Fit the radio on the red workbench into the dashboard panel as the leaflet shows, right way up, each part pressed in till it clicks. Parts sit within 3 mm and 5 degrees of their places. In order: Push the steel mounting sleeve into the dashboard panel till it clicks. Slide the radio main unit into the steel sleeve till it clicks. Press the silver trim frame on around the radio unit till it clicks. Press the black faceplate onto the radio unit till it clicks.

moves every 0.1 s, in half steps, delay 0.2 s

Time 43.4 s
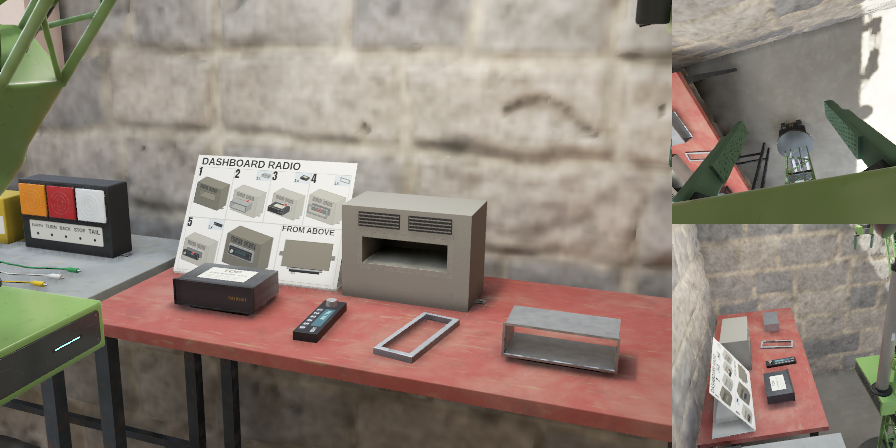C514 R567522377500600500463500407104e465445431

hold
B497500504
B488500513
B476501526
B464502538
B454502549
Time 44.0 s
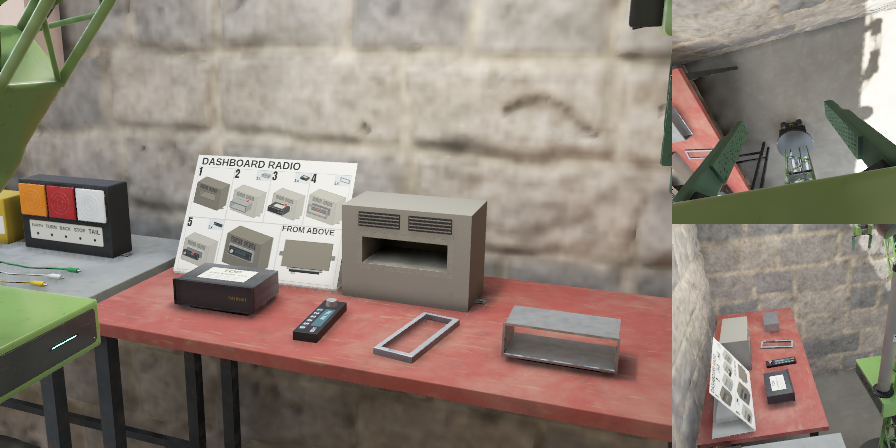C514 R566522392500600500468500405104e463445437

B447504558
B441508564
B438512567
B438515567
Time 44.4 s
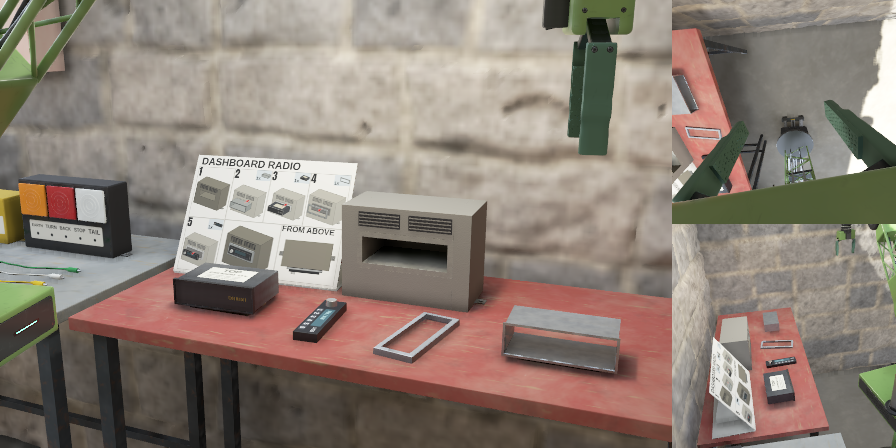C514 R559522443500600500486500401104e450445467

B441517565
B447518561
B454518554
B463517545
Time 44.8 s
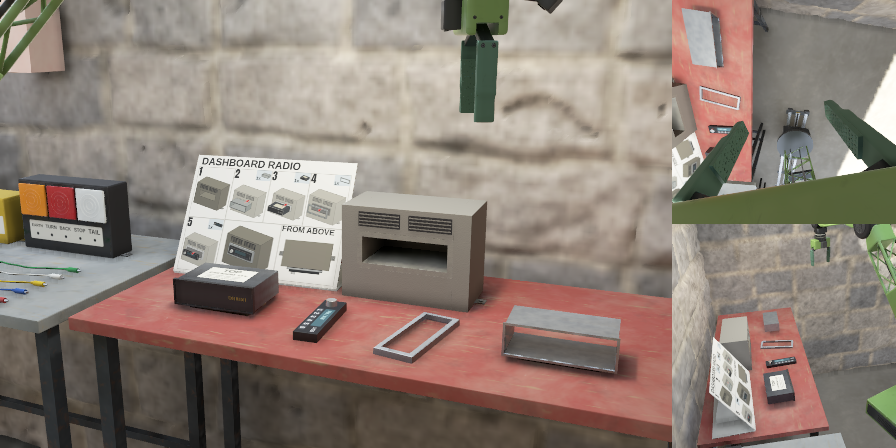C514 R542522500500600500505500400104e430445503

B473514534
B483509521
B493504509
hold
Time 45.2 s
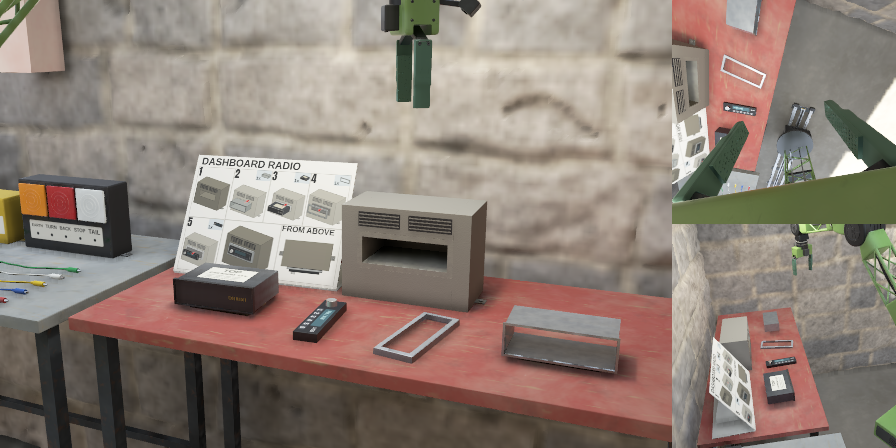C514 R531522526500600500514500401104e417445523

hold
hold
hold
hold
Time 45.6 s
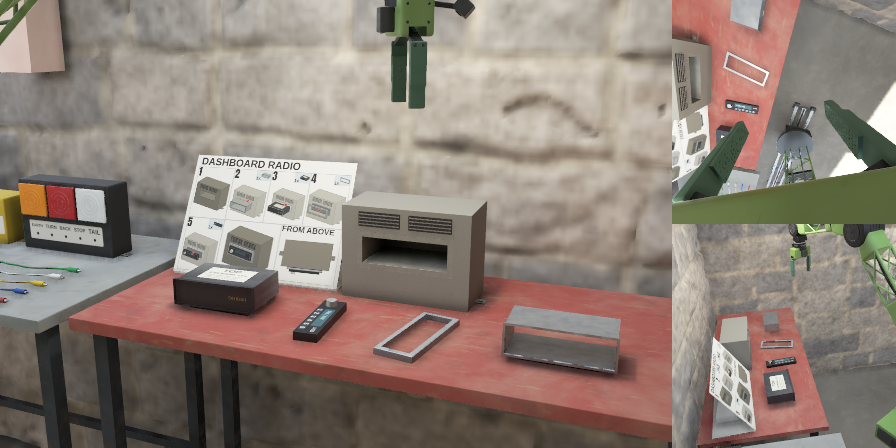C514 R531522527500600500514500401104e417445523

hold
hold
R512522501506502501460
R524546502514504501460
R538572501524504504460
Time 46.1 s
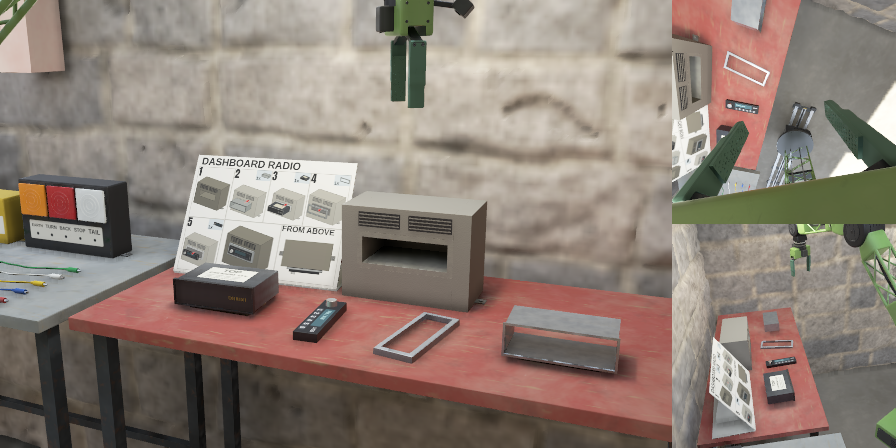C514 R532523527500600502513502401102e418446523

R546584504534506503460
R554596507542510502460
R558602507548512500469
R561602509554514499500
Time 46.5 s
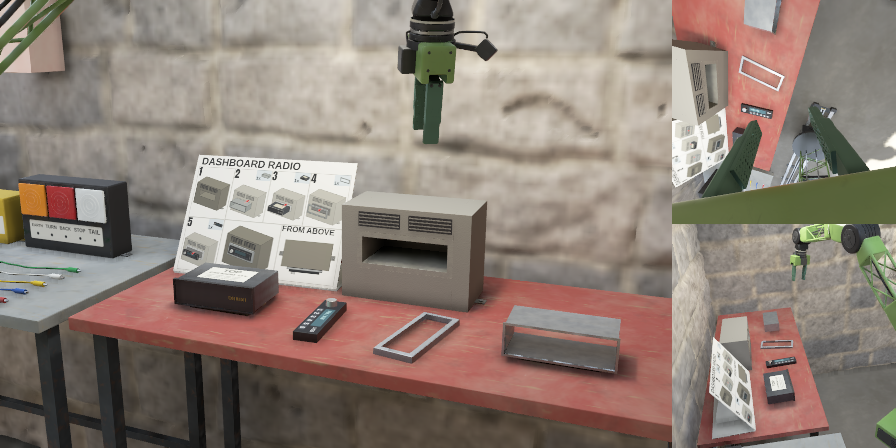C514 R542541528498597525508525403048e429458516

R563600510558518497500
R563598510563520495500
R563594510565520496500
R568594508563522493500
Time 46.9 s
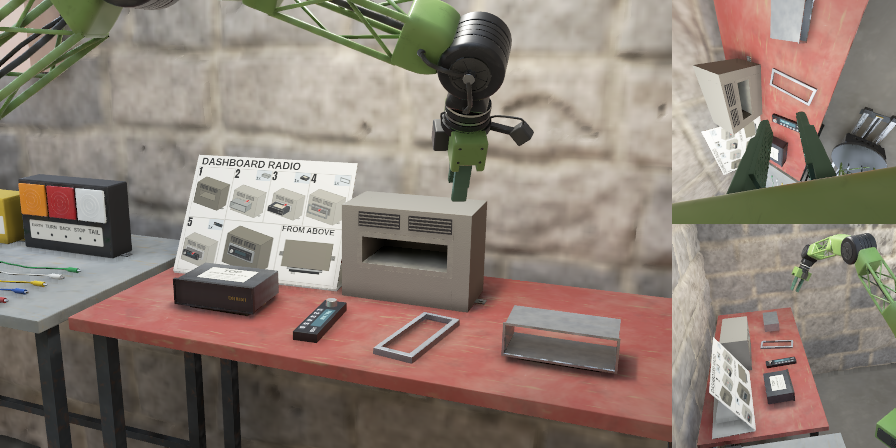C514 R555563531504578562498562422031e443477504

R568592506561524493500
R568588506559524491500
R570590504555524491500
R568590502549522490500
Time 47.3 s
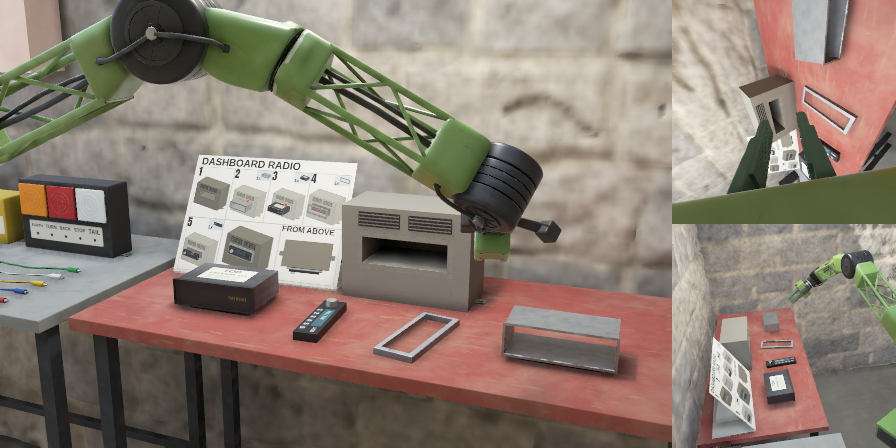C514 R571585532521540589490592462031e455503494

R564586502545520488500
R560578505537518487500
R553570509529514489500
R543552512521510488500
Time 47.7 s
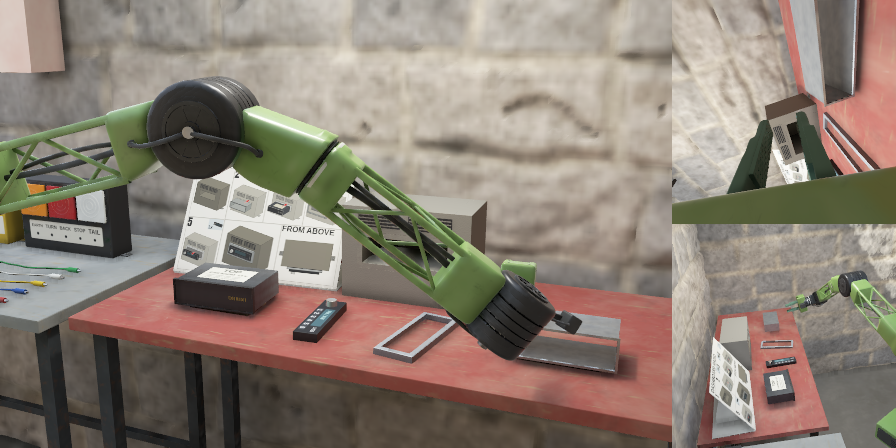C514 R583601533534513593493599489031e465532491

R533540513513506489500
R517518510507504493500
hold
hold
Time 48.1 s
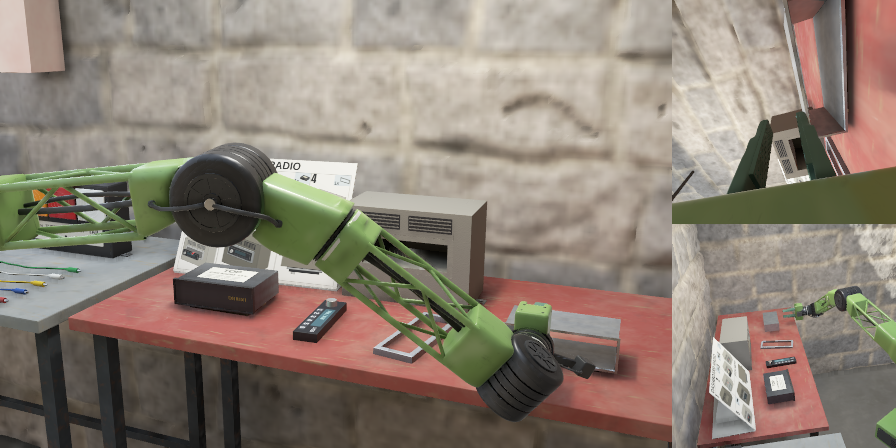C514 R590610535538501592500600499031e468549492

hold
hold
hold
R512514501
R524528502
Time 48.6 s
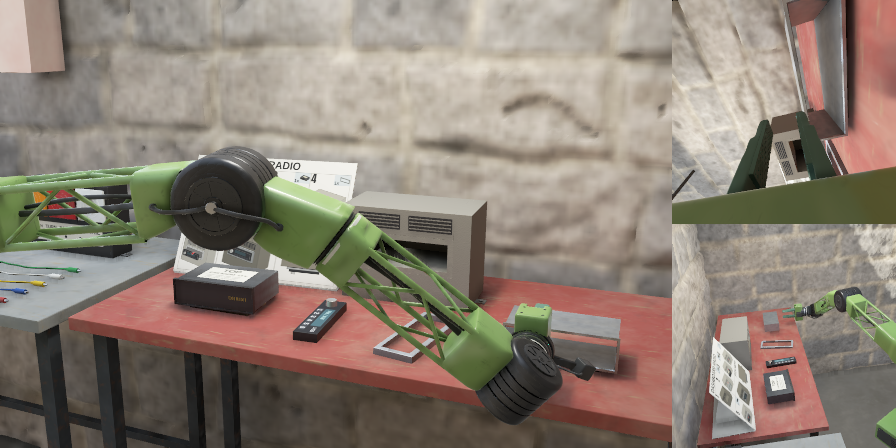C514 R590610535539500592500600500031e468549492

R532536507
R531528515
R530520525
R525512532
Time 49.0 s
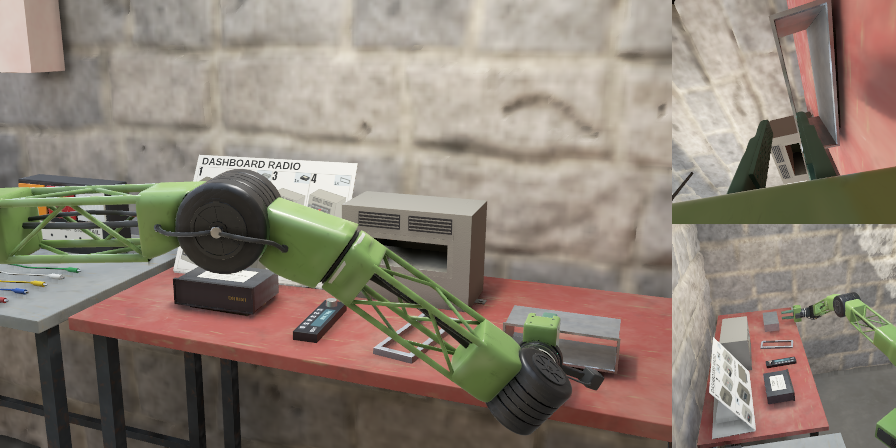C514 R595615536539500592500600499031e470563494

R517504532
R514500527
R512500523
R508500519
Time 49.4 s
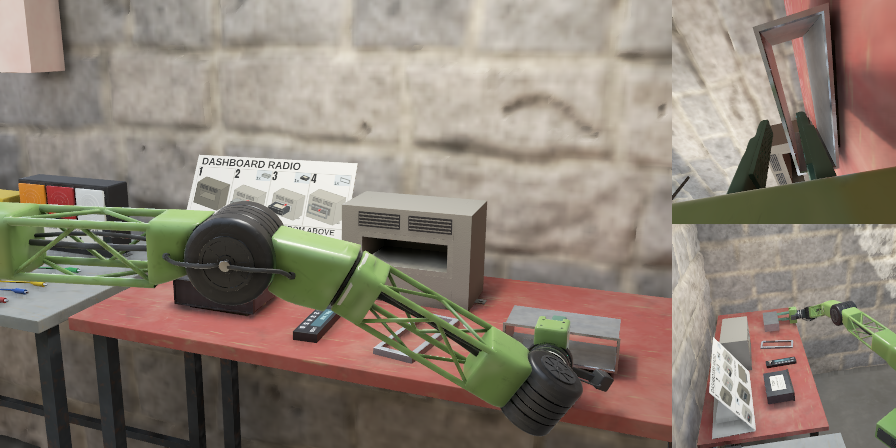C514 R600618543539500592500600499031e471571498

R505500510
hold
hold
R500500500500500500468
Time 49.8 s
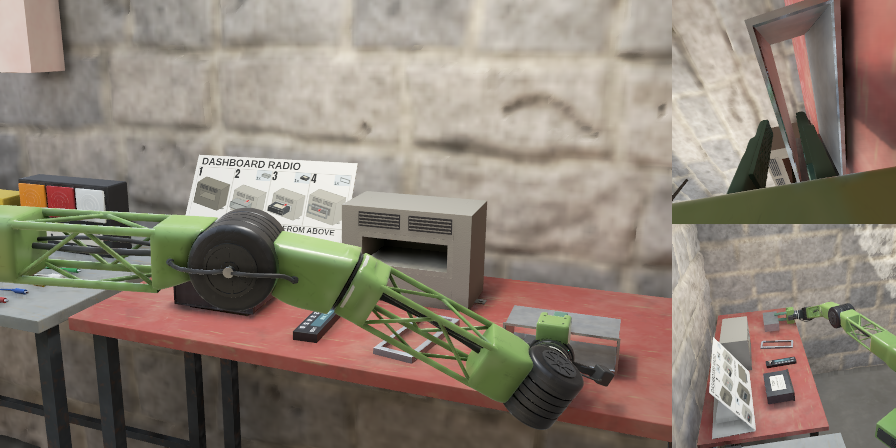C514 R602618546539500592500600500031e471573500

hold
R500500500
hold
hold
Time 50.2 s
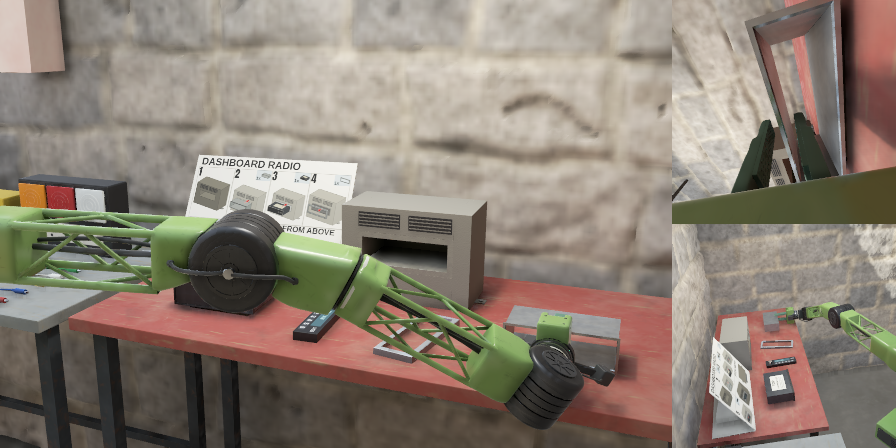C514 R602618546539500592500600500014e471574500

hold
hold
hold
R495488506
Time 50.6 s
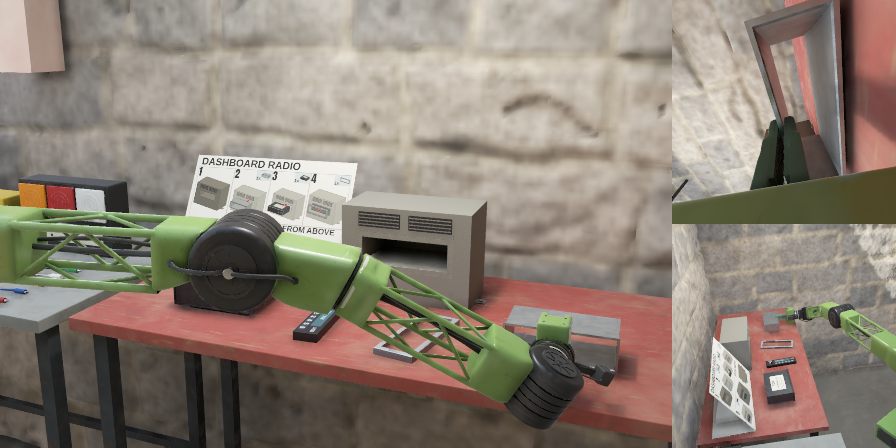C514 R602618546539500592500600499004e471573500

R489478513
R480472522
R473478532
R462476543
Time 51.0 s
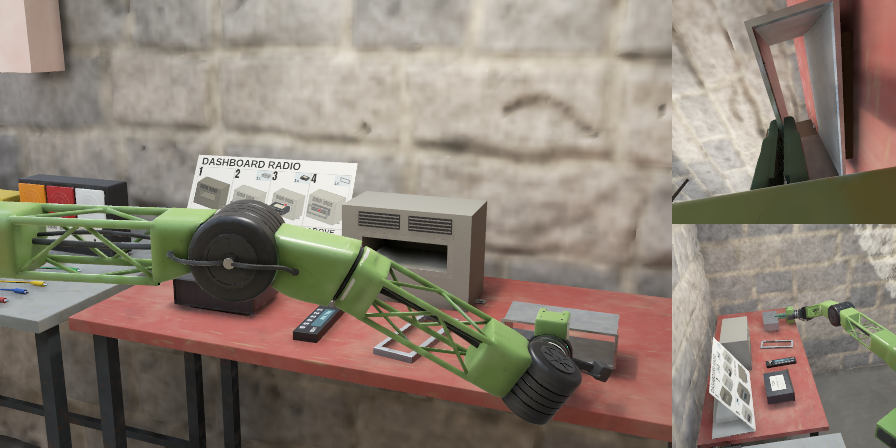C514 R599614548539500592500600500004e471564501

R453474550
R441476557
R432478564
R421478571
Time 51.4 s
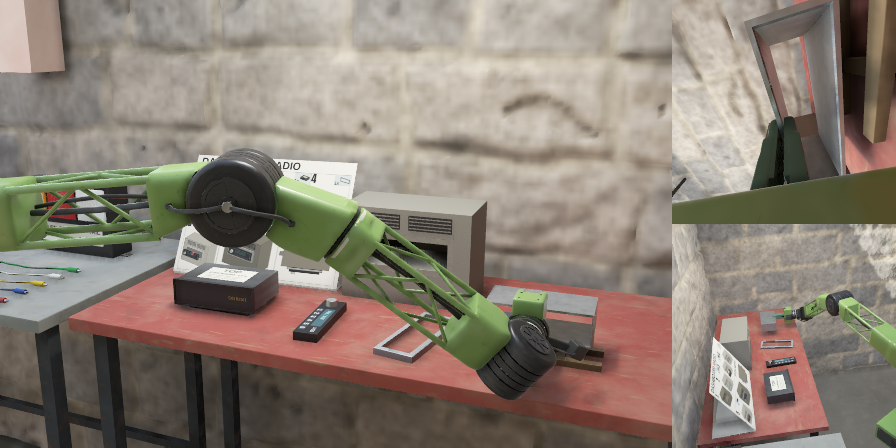C514 R591610557540500592500600500004e469544508

R411480572
R405482570
R404484566
R402486566
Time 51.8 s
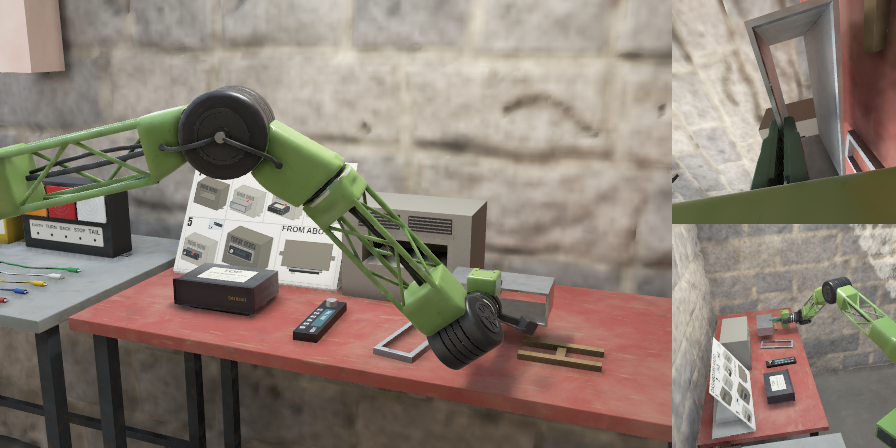C514 R573605572540500592500600500004e465522517

R398486563
R399486557
R401488552
R414492547
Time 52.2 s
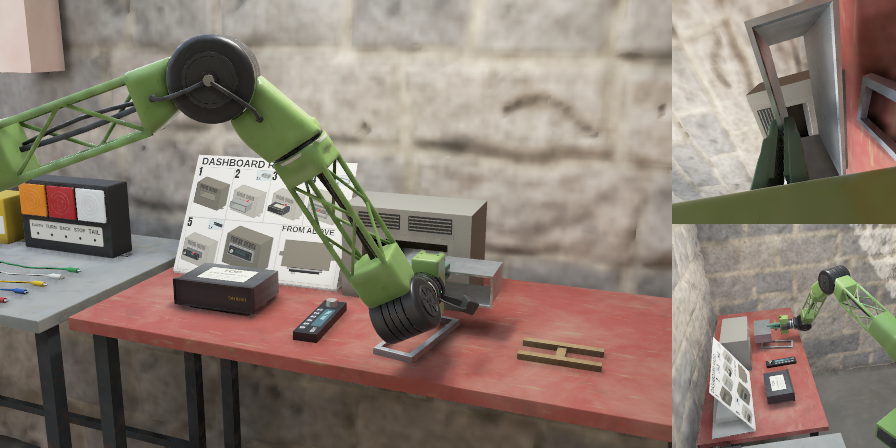C514 R551602585540500592500600500004e459506526

R428492540
R451494534
R471496532500498500500
R486500521
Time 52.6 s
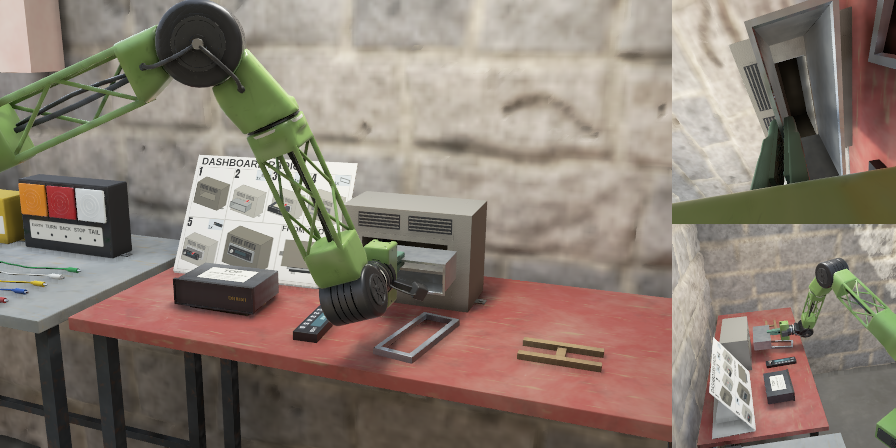C514 R534600595539501592500600499004e455497533

hold
hold
hold
hold
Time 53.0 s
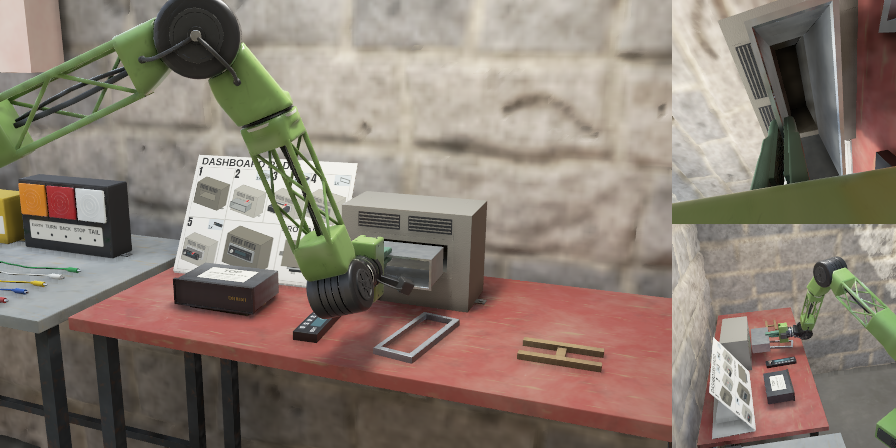C514 R531600598539501592500600499004e454497535

hold
R502500502
R504500504
R505500508
R505500508
R505500508
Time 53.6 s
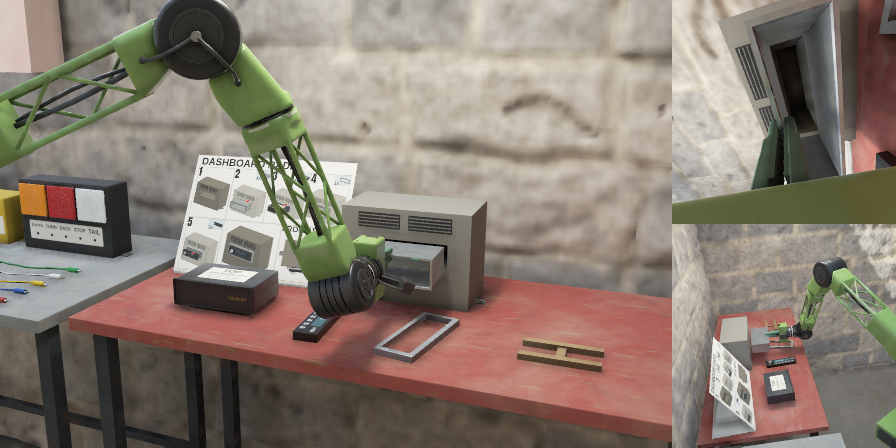C514 R532600599539501592500600499004e454497535

R505500508
R505500510
R503500510
R503498510
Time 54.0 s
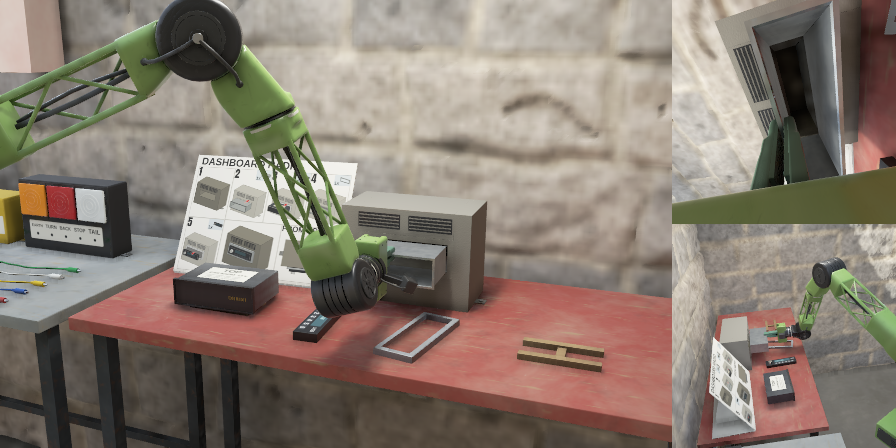C514 R533600601539501592500600499004e454498537

R505498510
R505498510
R505498508
R503498506
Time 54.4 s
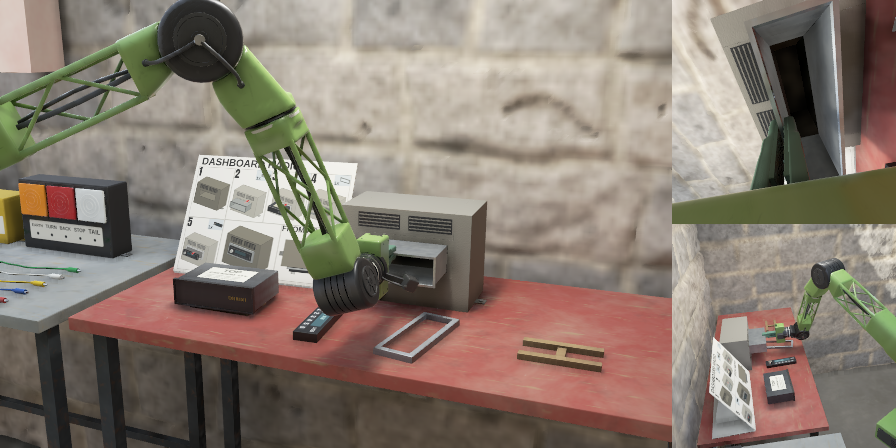C514 R534600603539501592500600499004e454498538

hold
hold
hold
R508500519
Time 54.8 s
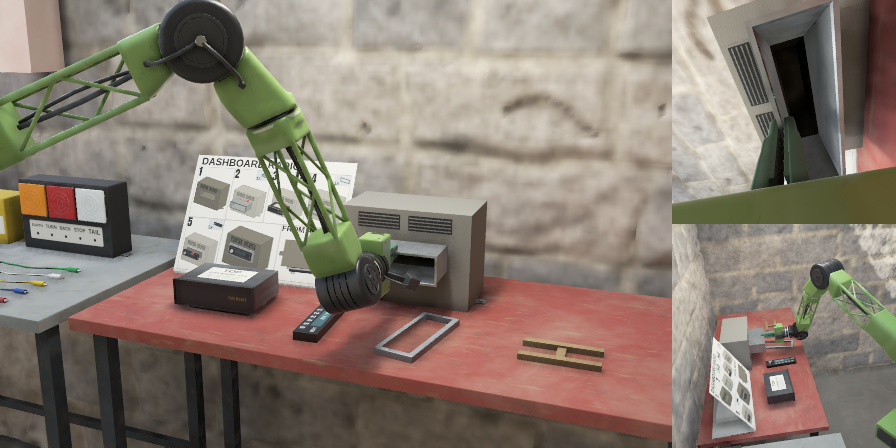C514 R534600604539501592500600499004e454498539

R517500538
R520500546
R520498544
R517498540
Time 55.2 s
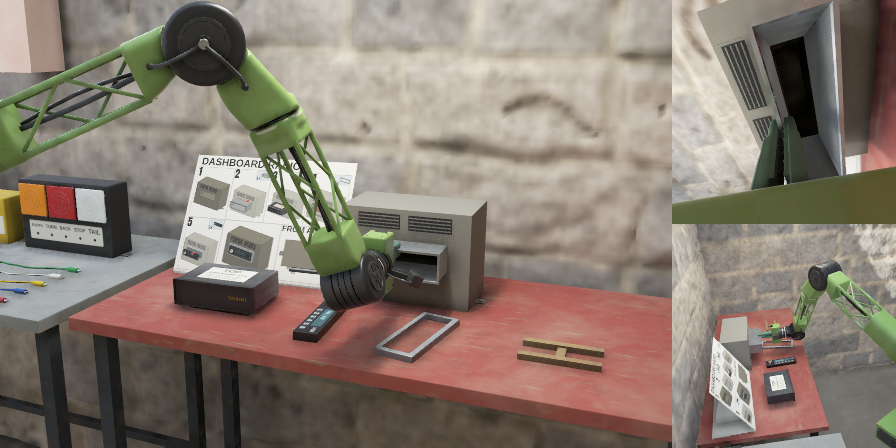C514 R537600612538501592500600499004e455500543

R515500533
R512500527
R510500521500500500515
hold
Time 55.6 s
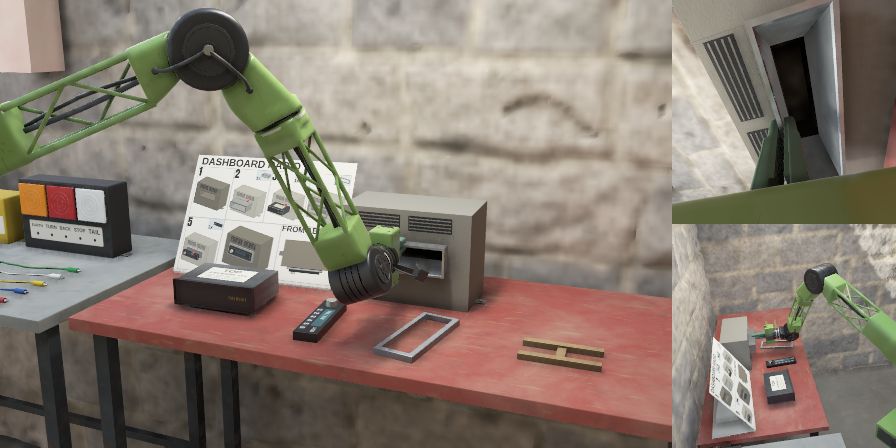C514 R540600618539501592500600499004e455502549

hold
hold
R498500498
R491500483
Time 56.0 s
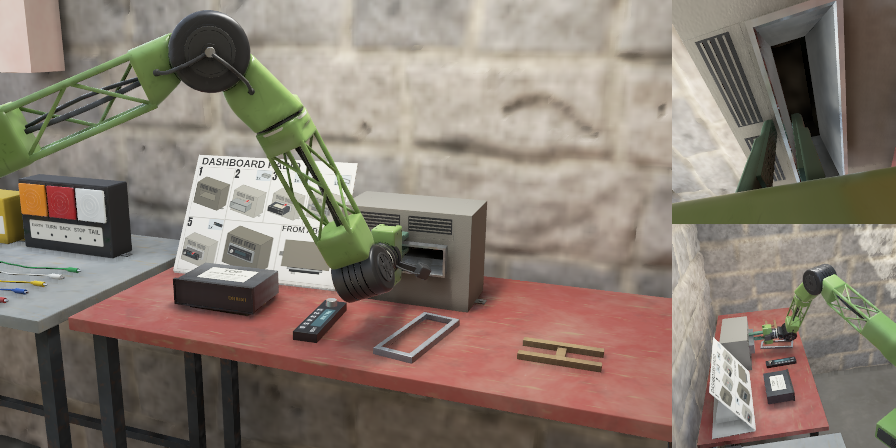C514 R541600619538501592500600499021e455503549

R485504465
R484512456502500500500
R485524465502500500527
R493532485
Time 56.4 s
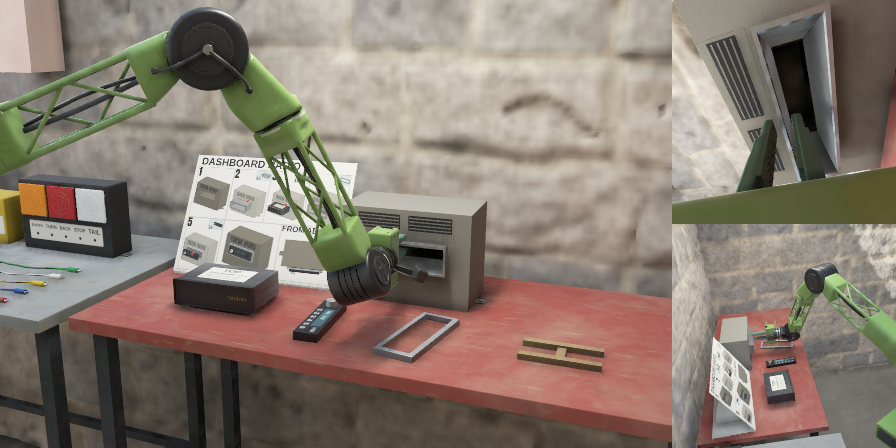C514 R538601613539501592500600500021e455502545

R503530506
R510520523
R511506529
R513500531
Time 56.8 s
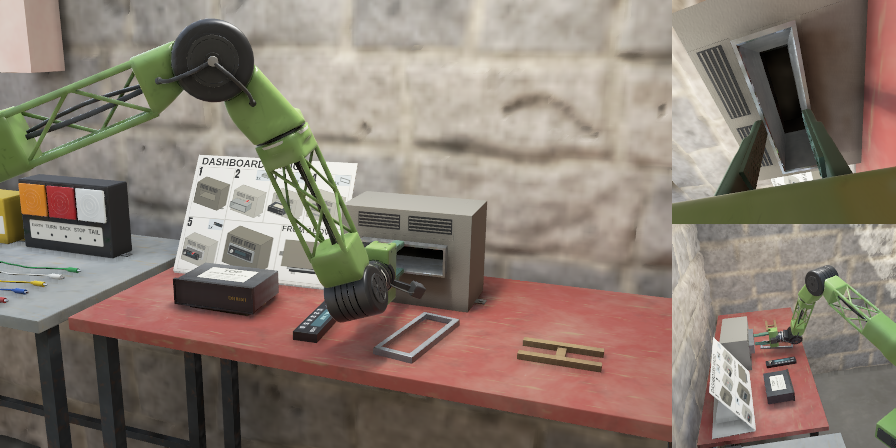C514 R539607614539500592500600500048e457507546

R513500531
R510500527
R508500519
R509500517
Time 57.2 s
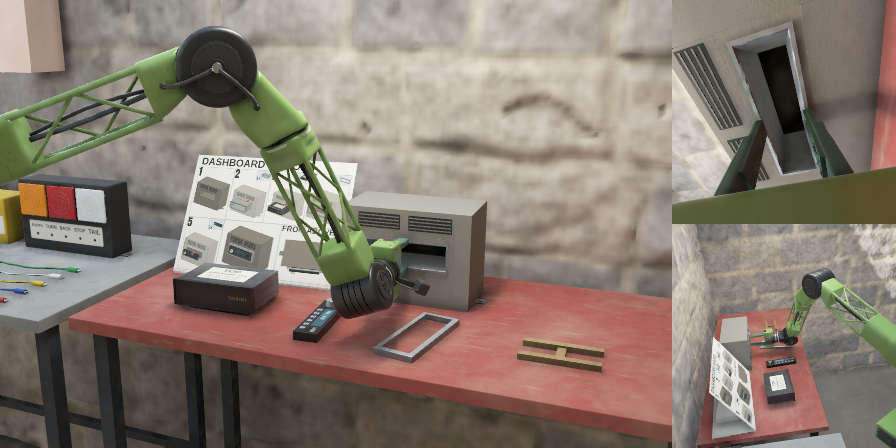C514 R541607618539500592500600500048e457508549

hold
R509500515500502500500
hold
hold
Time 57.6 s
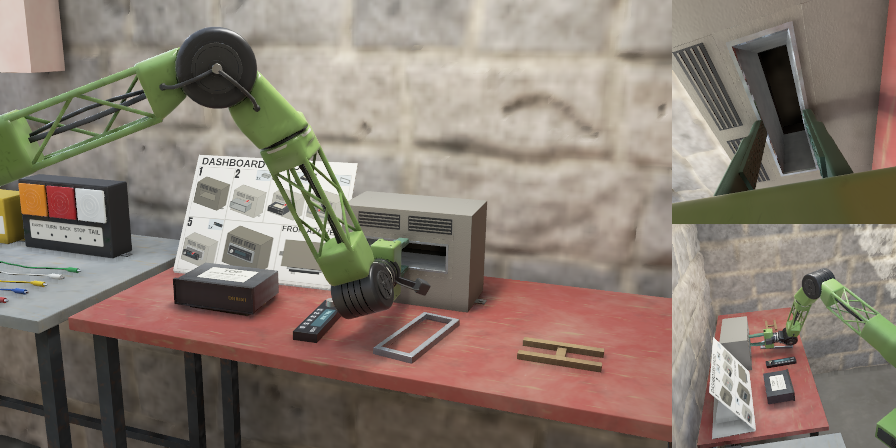C514 R541607619539499592500600501047e457509549

R491502491494496497500
R471502469486492495500
R447502463475484488500
R434502472464474479483
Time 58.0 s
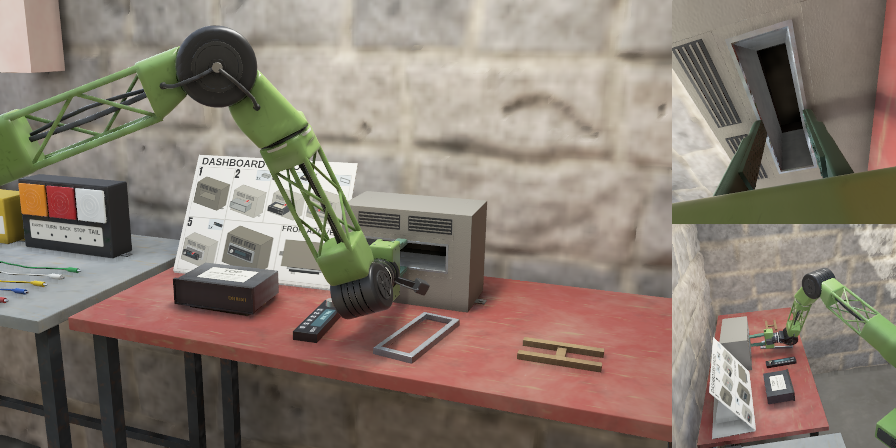C514 R538608616536503593502600496048e457506547

R429506482456466474500
R431504484454462470500
R435504486457460466500
R439508487457458466500
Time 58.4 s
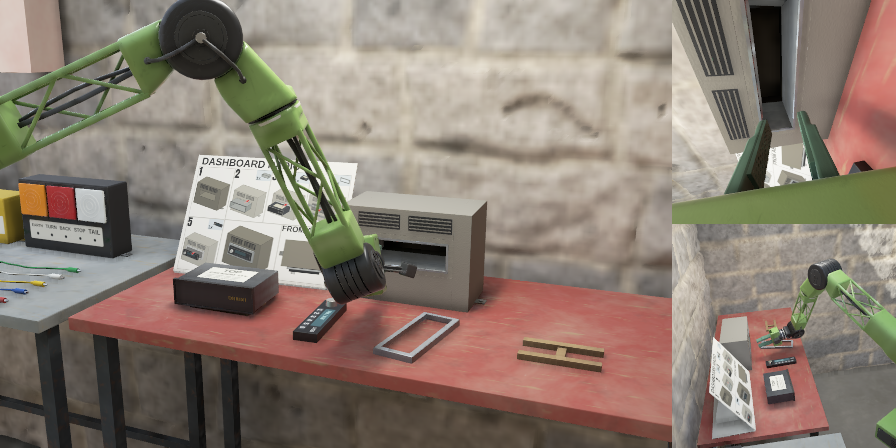C514 R523608611518525595525592471031e452494542

R443508487459456466500
R447504487461456464500
R449506487463454465500
R449506485463452465500
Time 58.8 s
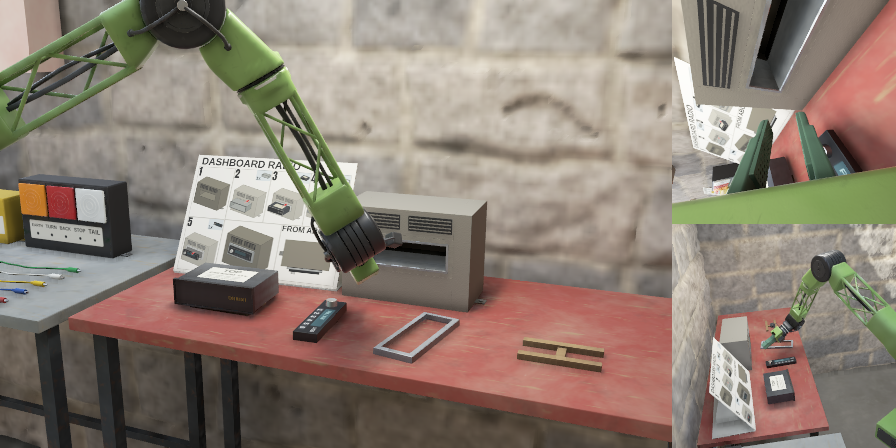C514 R510610608498553585562567459031e446483543

R453508486465452465500
R453504486467452465500
R455504484469450465500
R457504486471448467500
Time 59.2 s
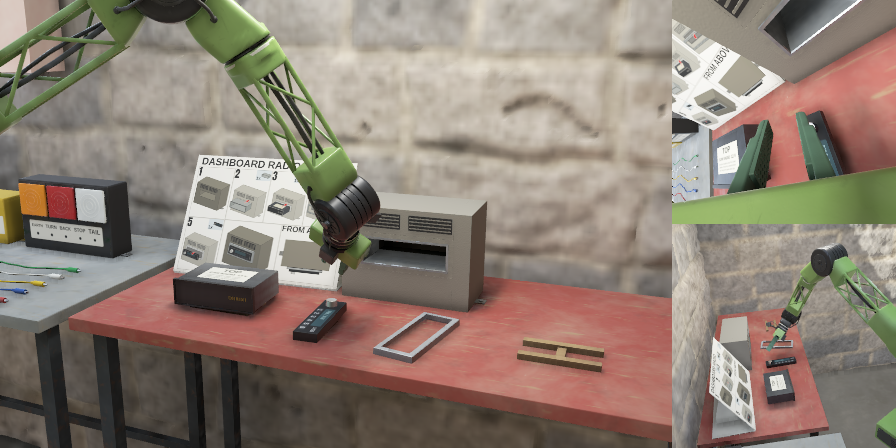C514 R501611606489572569586542471031e439474548

R457506486471446467500
R457504484473444469500
R457502484472444471500
R459504484474444472500
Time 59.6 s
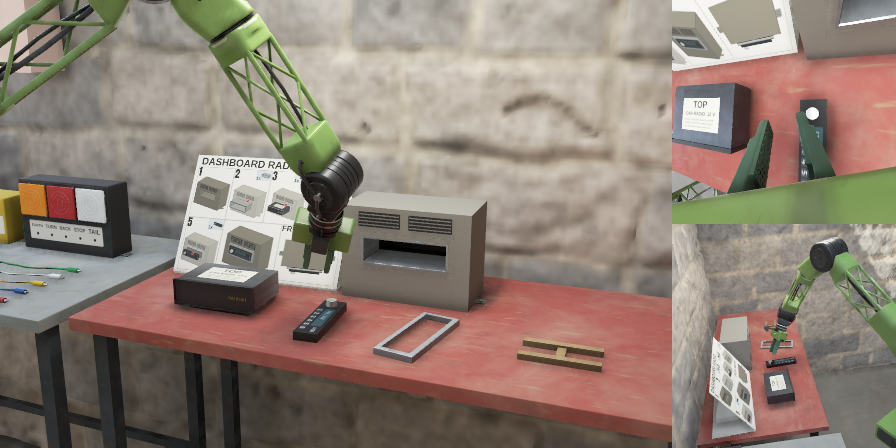C514 R492612603485587548599515502031e432467555

R457502488476442472500
R459502486476440474500
R457502486478440476500
R455504486480440478500
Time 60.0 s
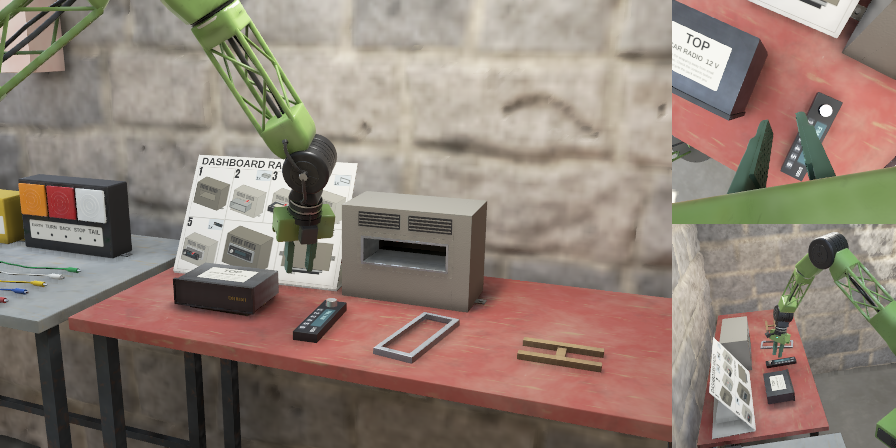C514 R483613600489596526590499543031e424460561

R455504488479440482500
R455506490481440484500
R457512490485444487500
R461514491487452491500
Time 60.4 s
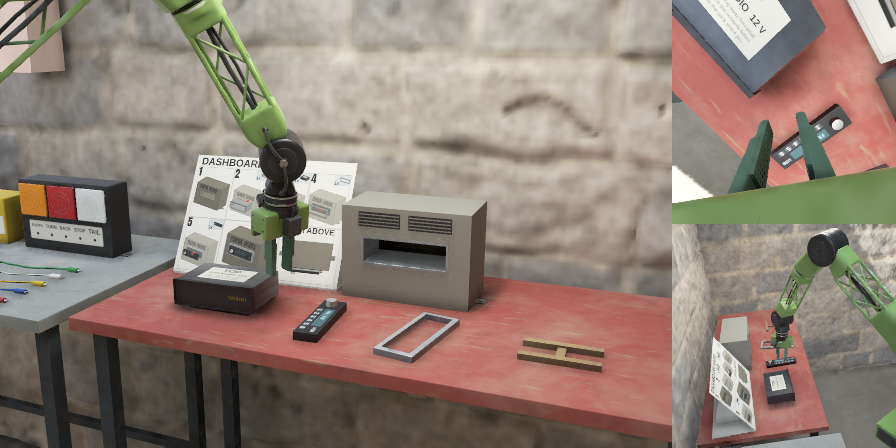C514 R473614597496600509562496578031e417455568

R470518495490464495500
R482520496492474497500
R492514497496486498500
hold
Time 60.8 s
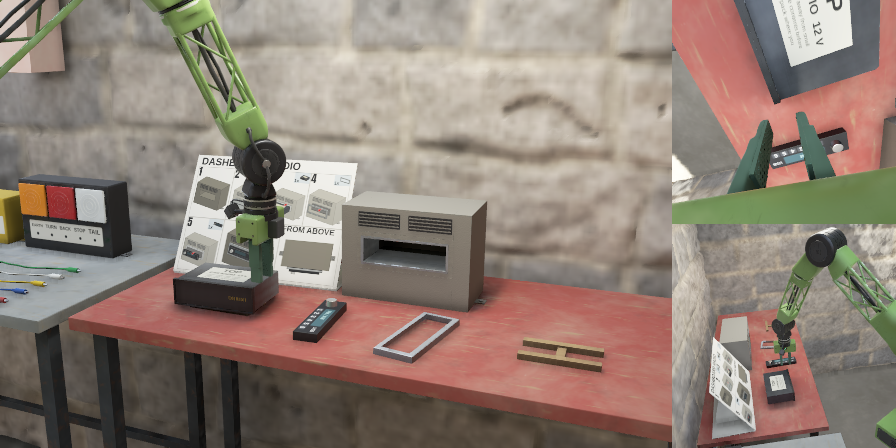C514 R467618595500600500535500594031e415454572

R500500500500500500500
hold
R500502500
R496518502
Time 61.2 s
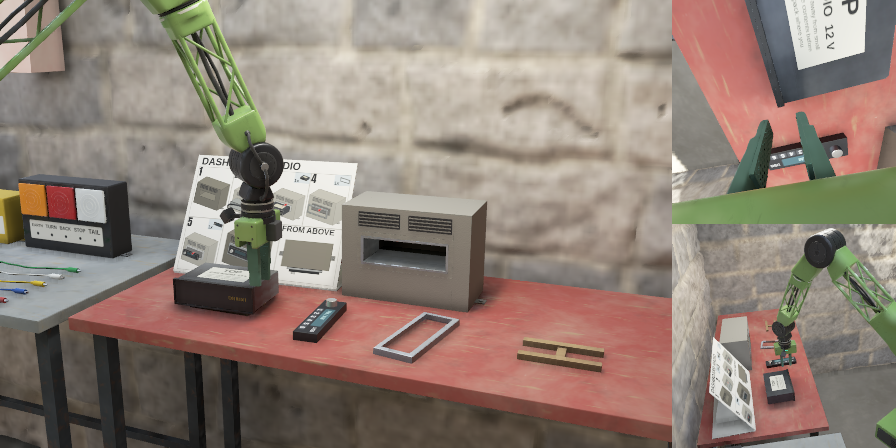C514 R467619596500600500534500594031e415454572

R492538503
R492548503
R494548499
R498542500
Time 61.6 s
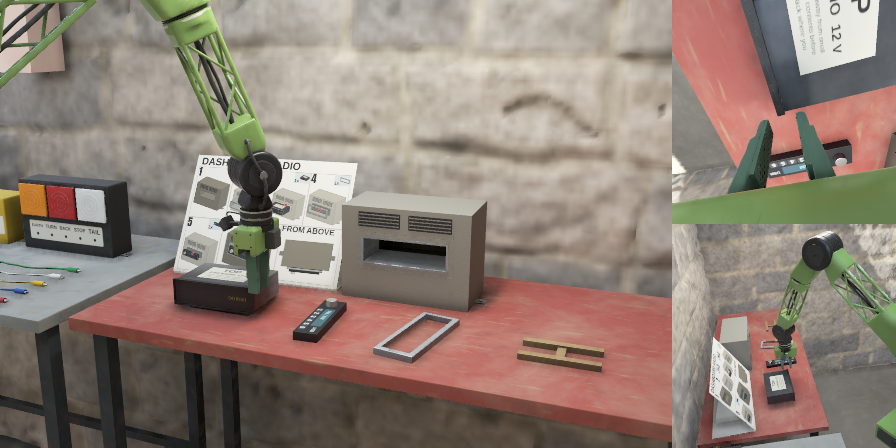C514 R465626596500600500535500594031e418459574

R500538500
R500532500
R500524500
R496514502
